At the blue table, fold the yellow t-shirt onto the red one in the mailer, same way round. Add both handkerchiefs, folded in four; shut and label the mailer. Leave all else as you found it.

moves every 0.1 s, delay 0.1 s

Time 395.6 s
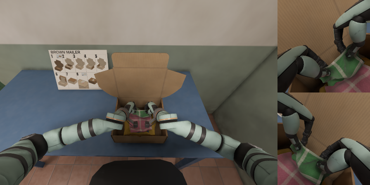C550 R512648337468592522489473596000t513534603i517547604m504547604e595614272 L496648338533592522487527405000t510467605i514456606m504453604e410610278 E498549

R500507488496500500500 L499507487496501501500
R500506487496500500500 L500506487496501501500
R500505487496500500500 L500505487496500500500
R500504487496500500500e502500497 L499504487496500500500
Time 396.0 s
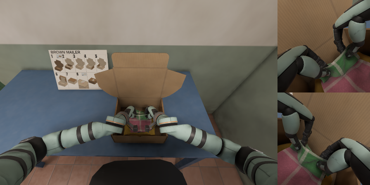C550 R512652332468593517489479597000t513534603i517547604m504547604e596616269 L496652332532593516486521403000t510467605i514456606m504453604e409611276 E498549

R500504486496500500500e502500497 L499504487496500500500
R500504486496500500500e502501495 L500504486496500500500
R500503487497500500500e501502495 L500503487497500500500
R500502488497500500500 L499503488497500500500
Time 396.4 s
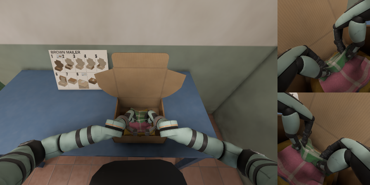C550 R512655326468594511489485598000t513534603i517547604m504547604e596616267 L496654326532594510487515402000t510467605i514456606m504453604e408613273 E498549

R500502491 L500502490
R500501494498500500500 L500501493498500500500
R500500496
hold
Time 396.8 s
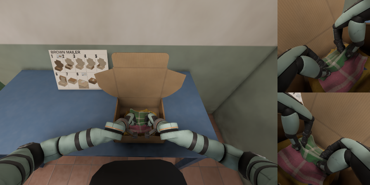C550 R512656323468594508489488599000t513534603i517547604m504547604e597617265 L496656323533594507487512402000t510467605i514456606m504453604e408614272 E498549

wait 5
Rt501507497i500494498m500498499 Lt504484494i502512495m500501499
Rt500498500i501502500m499504500 Lt503496498i503502499m500495500
Rt500487502i501511501m499511501 Lt502510500i503487501m499489501
Rt500484502i501514501m499513501 Lt501515499i501484500m499488501
Lt501517500i501480500
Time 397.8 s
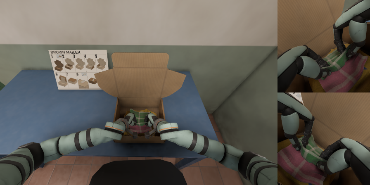C550 R512656323468594508489488599005t513532603i517549604m503551604e597617265 L496656323532594507487512402003t512467605i517454606m504448604e408614272 E498549

Lt500510500i500491499
Lt500504500i500498499
hold
hold
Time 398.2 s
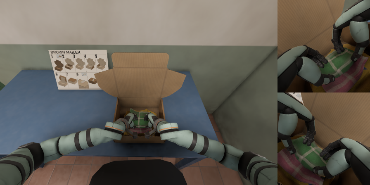C550 R512656323468594508489488599029t513519605i518561605m503561605e597617265 L496656323532594507487512402030t513483605i518439605m503440605e408614272 E498549

hold
Lt500499500
hold
R500498497 L500498497
R500497494498500500500 L500497493498500500500
R500495490496500500500 L500495490496500500500e498498501
R500493487496500500500 L500493487495500500500e497497501
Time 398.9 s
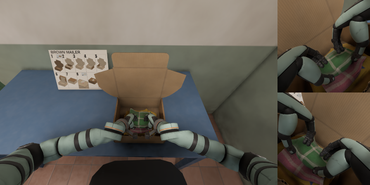C550 R512655321467594506489490599030t513518605i518561605m503561605e597617264 L496655321532594505487510401029t513482605i518440605m503440605e408614271 E498549

R500490487497500500500 L500490487e498499500
R500487491 L500487491499500500500
R500485494 L499485494
R500483496 L499482496
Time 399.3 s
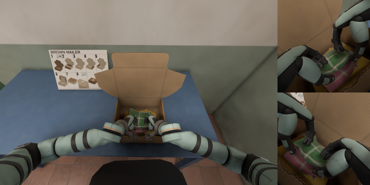C550 R512651316467594502489494599030t513518605i518561605m503561605e598617263 L496651317532595501487506401029t513482605i518440605m503440605e407613271 E498549

R501482497501500499500 L498482498501500501500
R504482498502499497500 L496483498502500502500
R507484498501499496500e505494506 L493484498501501503500
R509484498501500496500 L491484498501501504500
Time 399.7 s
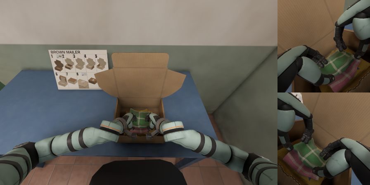C550 R513644316470595503488493599030t513518605i518561605m503561605e598617264 L494644316531595503487507401029t513482605i518440605m503440605e406612272 E498549

R510485499501500496500 L490485499501500505500
R511486499501499495500 L489485499501500505500
R510485498501499495500 L489485499501501505500
R510485498501499496500 L490486498501501505500e494492506
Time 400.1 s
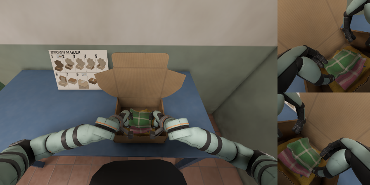C550 R518638315477597505487492599030t513518605i518561605m503561605e600614266 L489637316524597504485508401029t513482605i518440605m503440605e404610273 E498549

R510485499501499496500 L490485499501501504500
R510485499501500495500 L490485499501501504500
R510485499501500495500 L490485499501500505500
R510485498501499495500 L489485499501500505500
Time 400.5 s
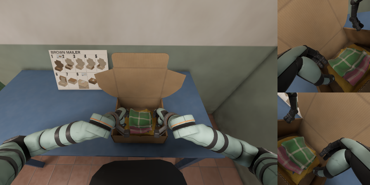C550 R523632315483598506486492599030t513518605i518561605m503561605e602612267 L485632316517598505483508402029t513482605i518440605m503440605e401607275 E498549

R510485498501499495500 L490486499501501504500
R509487499501500496500 L491487498501501504500
R508489499501500497500 L492488498501500504500
R506491499500500497500 L494491499501500503500
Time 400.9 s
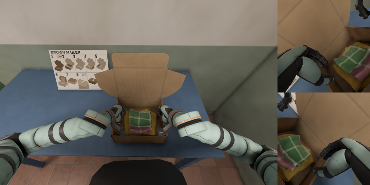C550 R528626315489599507484491598030t513518605i518561605m503561605e603610269 L480626315511599507482508402029t513482605i518440605m503440605e400604277 E498549

R503494499500500498500 L496494499
R501497499
hold
hold
R502495501500496500500t500495500i500505500m500505500e509490505 L498495502500504501500t500505500i500495500m500494500
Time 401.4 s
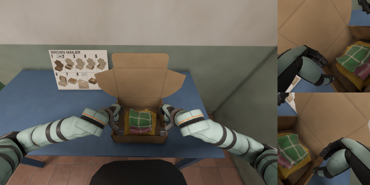C550 R529624315492599507484491598030t513518605i518561605m503561605e604610270 L479624315509599507482509402029t513482605i518440605m503440605e399603278 E498549

R505491504500491499500t500489500i500510500m500510500e516482508 L495491505500509501500t500511500i500489500m500489500
R508488508500487499500t500485500i500514500m500514500 L492489507500513501500t500515500i500486500m500486500
R510486510500484499500 L490486509500516501500
R510484510501482499500 L489484510500517501500
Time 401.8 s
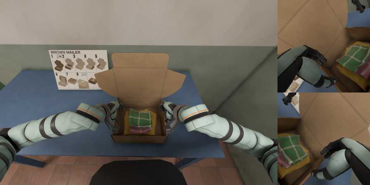C550 R531621317492599506472492596047t513509605i518570606m503570605e609603273 L477621318508599506470508405048t512490605i518430605m503430605e394597279 E498549

R510484509501482499500 L489484510501517500500i500498500
R511484509500483499500 L489484510501517500500
R511484510500483500500 L488484510500518501500
R510484510500483500500 L488484510500518501500
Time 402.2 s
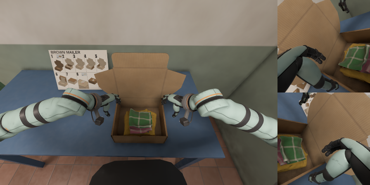C550 R536615322492600504447492584060t513503605i518576605m503576605e619590273 L472615322508600505446509416060t512497605i518425605m503425605e385585278 E498549

R510484510501483499500 L489484510501517501500
R510484510501483499500 L489485510501517501500
R511484510500482499500 L489485509500518501500
R511484509500482499500 L489484510500518501500
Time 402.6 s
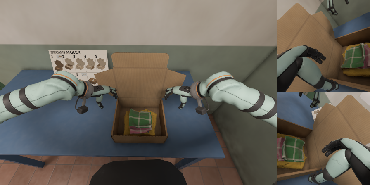C550 R540608327492600503427492568060t513503605i518576605m503576605e623580274 L467608327508600503425508434060t512497605i518425605m503425605e380575278 E498549

R510484509501483499500 L489484510501517501500
R510485510501483499500 L489484510501517502500
R510484510501483499500 L489485510500517502500
R510484510500482499500 L490485510500518501500
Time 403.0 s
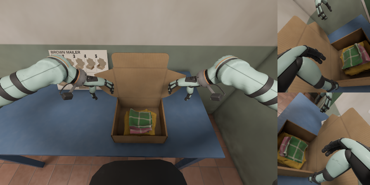C550 R545602331493600502411493545060t513503605i518576605m503576605e624574276 L462602332506600502410506457060t512497605i518425605m503425605e380569279 E498549

R509485510500482498500 L490485510501518501500
R508488512501483498500 L491487512501517501500
R506490514501483499500 L494490514500517501500
R504492515500483499500 L496493516500517502500
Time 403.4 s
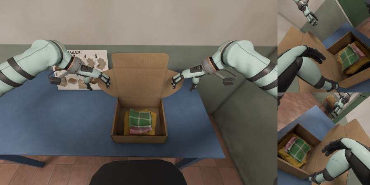C550 R549596337495600501402495520060t513503605i518576605m503576605e622571282 L457596337505600501402505482060t512497605i518425605m503425605e383567284 E498549

R504494517500483499500 L497495518501517502500
R503495518501483499500 L497495518501517501500
R502495518501483499500 L497495517501517501500
R502495517501483498500 L497495517501517501500
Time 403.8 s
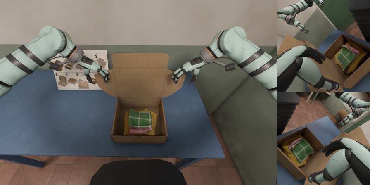C550 R551594344496600500400496493060t513503605i518576605m503576605e615570291 L456594345504600500400504509060t512497605i518425605m503425605e390566292 E498549

R503495517501483498500 L497495518501517502500
R503495518501483499500 L497495518501517502500
R503495518501483499500 L498494517501517502500
R503495516501484498500 L498495516501516502500
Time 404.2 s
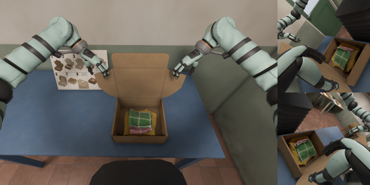C550 R553592353498600499406497466060t513503605i518576605m503576605e605566300 L454592354502600500407502536060t512497605i518425605m503425605e401562301 E498549

R502495514501486498500 L498496515501515501500
R501495510501489499500 L498496511500511501500
R501496506501492499500 L498496506500507501500
R501497502 L499497502501504501500
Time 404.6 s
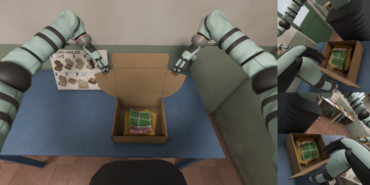C550 R554591360499600500416499446060t513503605i518576605m503576605e595561307 L453591361501600499417501555060t512497605i518425605m503425605e414557308 E498549

R500498499
hold
hold
hold
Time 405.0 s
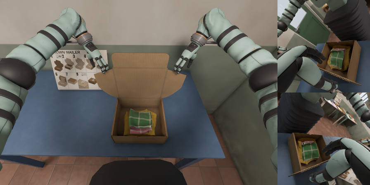C550 R554590361500600500417500444060t513503605i518576605m503576605e594560309 L453591362500600500419500558060t512497605i518425605m503425605e416556309 E498549

hold
R499502499 L500502499
R500506498t500508500i500495500m501497500 L500506500t500492500i500505500m501503500
R500510498t500502500i500498500m501498500 L500509500t500498500i500502500m501502500
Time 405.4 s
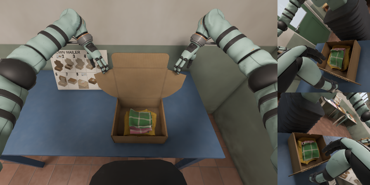C550 R554592361500600500417500444060t513503605i518576605m503576605e593560309 L453592362500600500419500558060t512497605i518425605m503425605e416556309 E498549

R500512499t500505500i500496500m500498500 L500512499t500494500i500504500m500503500
R500513499t500515499i499490500m500493500 L500514499t500501500i500500499m500501500
R500513498t500499500i499500500m500499500 L500514499i500499500
R499512498t500496500i500503500 L500512499i500499500
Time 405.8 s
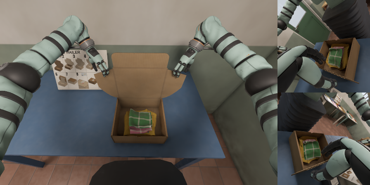C550 R554598361500600500417500444043t513513605i518568606m503571605e593564308 L453598363500600500419500558052t513493605i518428605m503427605e417559309 E498549

R499512498 L500511498
R500509498 L500508498
R500505498 L499505498
hold
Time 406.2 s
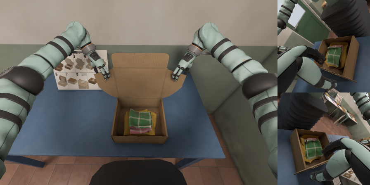C550 R554603361500600500417500444053t513506605i518573605m504573605e593567308 L453603363500600500419500558054t512494605i518427605m504427605e418562309 E498549

L500499498
hold
hold
R500499499
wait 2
L499499497
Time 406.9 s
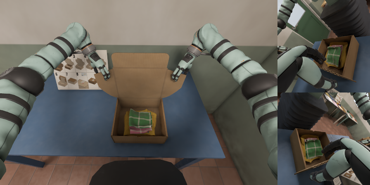C550 R554603361500600500417500444054t513506605i518573605m504573605e593567308 L453603363500600500419500558054t512494605i518427605m504427605e418563309 E498549

hold
L500498498
L500498498
hold
R500498498500503500500t500504500i500495500m500495500 L500499498500496500500t500496500i500505500m500505500
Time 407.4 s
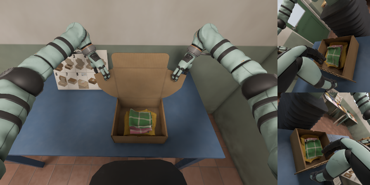C550 R554603361500600500417500444054t513506605i518573605m504573605e593567308 L453603363500600500419500558054t512494605i518427605m504427605e418563309 E498549

R500498498500510500500 L500499498500490500500
R500498498500514500500t500504500m500495500 L500498498500486500500t500496500i500505500m500505500
R499498498499514500500t500504500i500495500m500495500 L499498498500486500500t500496500i500505500m500505500
R499498498499511500500t500504500i500495500m500495500 L499499497499489500500t500496500i500505500m500505500
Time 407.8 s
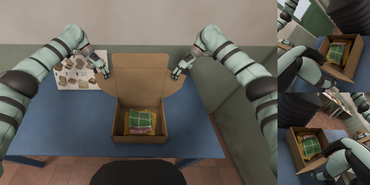C550 R554603361500600500410500457045t513510605i518568605m504568605e596569306 L453603363500600500410500545045t513490605i518432605m504432605e413564307 E498549

R499499498499508500500t500504500i500495500m500495500 L500498497499492499500t500496500i500505500m500505500
R500499497t500504500i500495500m500495500 L500499497499495499500t500496500i500505500m500506500
R500499496499501500500t500504500i500494500m500495500 L500499497499498500500t501496500i500505500
R499498496t501505500i500494500m500495500 L500498496499500500500t501495500i500505500m500506500
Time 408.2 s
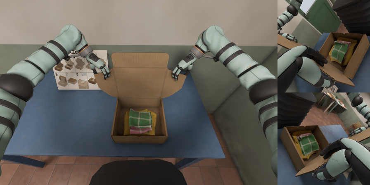C550 R554603360500600498406500466037t512512605i518562606m504563606e599570304 L453603362500600498406501535038t511488605i518439605m504436606e410566305 E498549

R499498495499501500500t501505500i500494500m500494500 L501498495499500500500i500505500m500506499
R498498494t501506500i500494500m500494500 L501498494499500500500t501494500i500505500m500507499
R497498493499500500500i500494500m500493500 L502498493499500500500t501494500i500505500m499507499
R497498493498500500500t501507500i500494500m500493499 L502498493499499500500t501493499i500505500m499507499
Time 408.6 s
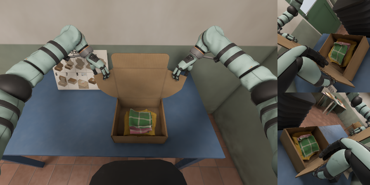C550 R553603358500600497406499467029t511514605i518555606m504559606e600570303 L454603360500600496406501535031t511486605i518444605m504440606e409566305 E498549

R497498494498501500500t502508500i500494500m500492499 L502498493499498500500t502493499i500505500m500507499
R496498494499502500500i500494500m499492499 L503498493499498500500t502492499i500505500m500507499
R496498492500503500500t502509499i500494500m499492499 L504498493499498500500t502493500i500505500m500507499
R496498492t502510499i500493500m500492499 L504498493500497500500i500505500m500507499
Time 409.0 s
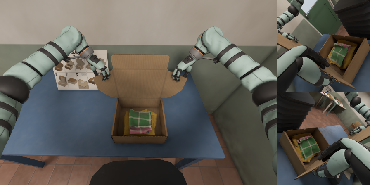C550 R552603356500600495405499469021t511516605i518548606m504554607e601570302 L455603358500600495406502533023t510483605i518450605m504445606e407566304 E498549

R497498493500502500500t502511499m500491498 L504498492t503492500i500506500m500507499
R496498494500503500500m500491498 L504498493500498500500t503490500i500506500m500507499
R496498495500503500500t503511499m500491498 L503498495500497500500t503489499m500507499
Rt504513499 L502498497t503488499m500507499
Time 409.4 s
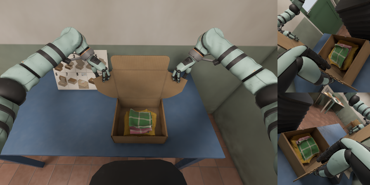C550 R550603354500600495404499472015t508518605i518542605m503549607e603571301 L457603355499600495405501530017t510483606i518456606m504450606e405567302 E498549

Rt504509499m500496498 Lt504489498i500503499m500503498
R499498499500501501500t505514498i500496499m500494497 Lt504483497i499506498m500506497
Rt506519495i499493497m500492495 Lt505478495i499510496m500508496
Rt506522494i499492496
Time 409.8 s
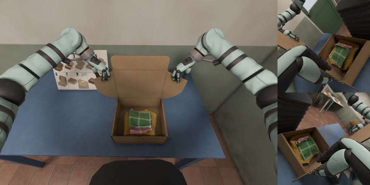C550 R550603353500600494404498473012t508519606i518540605m503548607e603571300 L457603355500600495404501529011t509480605i517461604m504451606e404567302 E498549

Rm501491495 Lm500509496
Rt505517495i500498499 Lm500510496
Rt505516496i500499500m501489495
L501499498500499500500
R497499498501503499500 L502499498500497500500
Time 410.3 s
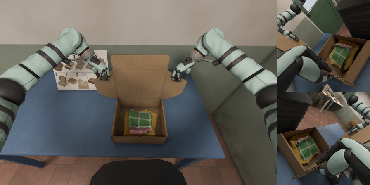C550 R550603353500600494404498473004t508524604i517534602m505548607e603571300 L457603355500600495404501529004t508476605i517467602m504451607e404567302 E498549

R495499497501506499500 L504498497501494500500
R493498496501508500500 L506498496501492500500
R492498495501509500500 L508498495501491500500
R491498495500509500500t506515496i500499499m499493496e501507497 L509498495500491500500
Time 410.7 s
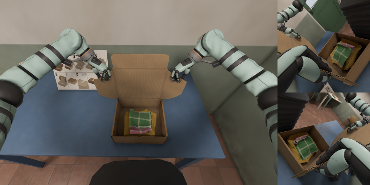C550 R549603353500600496402499480002t508524604i517533602m505546606e604572299 L458603354500600496402501522003t509476605i517467602m504453606e402568301 E498549

R491498496499509500500 L509498496499491500500
R491498496499508500500 L508498496499491500500m500504497
R491498497499508500500 L508498496500492500500
R491498497500508500500 L509499496500493500500i499503498m500502498
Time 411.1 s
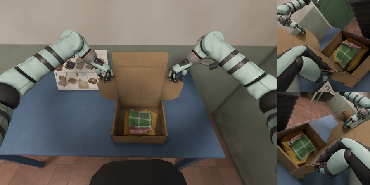C550 R545603351500600495400500493001t510525604i517534602m503545605e606574298 L462603353500600495400500509001t510475605i517466602m504456605e400569300 E498549

R491498497500507500500t503513496i499497499m500495498 L509499497499493500500
R491499497500506500500 L509499497499493500500t503486496i499505497m500501500
R491499497500506500500i499495498m500497499 L509499497500494500500
R490499498500506500500 L509499497500494500500e500497501
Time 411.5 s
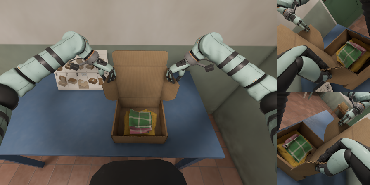C550 R541602350500600494400500504001t511526604i516535603m503543605e606574297 L466602352500600494400500498000t510474605i516465603m503457604e400569299 E498549

R490499499500506500500 L509499498500494500500t502487496i498505498m500501499
R490499499500505500500t502513497i500494497 L508499499500495500500
R491500499500505500500 L509499499500496500500
R492500500500504500500t501512497m501498499 L509499499500496500500
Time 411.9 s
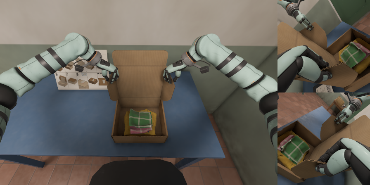C550 R538602350500600494401501513000t511525604i516535603m503542604e606575298 L469602352500600494401499489000t511474605i519465603m503458603e400568299 E498549

R492500500500503500500 L508500499500497500500
R494500500500502500500 L506500500500498500500
R496500500500502500500 L504499500
L502499499501499500500
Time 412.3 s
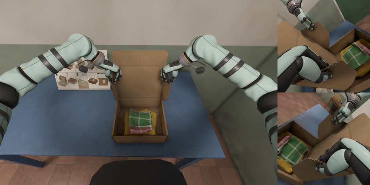C550 R535602350500600494402501518000t511525605i517535603m504540604e605575299 L472602352500600494401499484000t511475605i519465603m503458603e401568300 E498549

hold
hold
R498500500 L502500500
R496500501t499513497 L504500500
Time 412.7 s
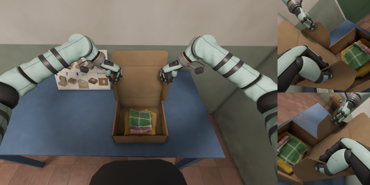C550 R534602350500600494402501519000t511525605i517535603m504540604e605575299 L473602352500600494401499483001t511475605i519465603m503458603e401568300 E498549

R494500501 L505499499
R493500500 L505500499
R494501497502499500500 L504500496501501500500
R497502494504499500500 L503501493503501500500
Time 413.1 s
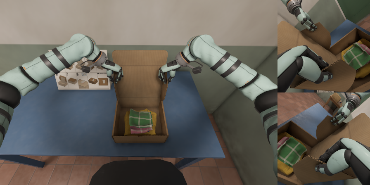C550 R532602350500600494402501519000t511525605i517535603m504540603e603575300 L474602352500600494401499483001t511475605i519465603m503458603e402568301 E498549

R499502492504500500500 L502502491505500499500
R500502491505500500500 L501502490505500499500
R500503491505500500500 L500502491505500500500
R500503492505500500500t498512496 L501502491505500500500
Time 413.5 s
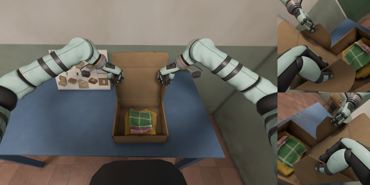C550 R531603348500600500402500519000t511525605i517535603m504540603e606576297 L475603349500600500401500483001t512476605i519465603m503458603e399569298 E498549

R500503492505500500500 L501502491505501500500
R500503491505499500500 L500502491504501500500
R500503491504499500500 L500503491504500500500
R500503492504500500500 L501503492505500500500
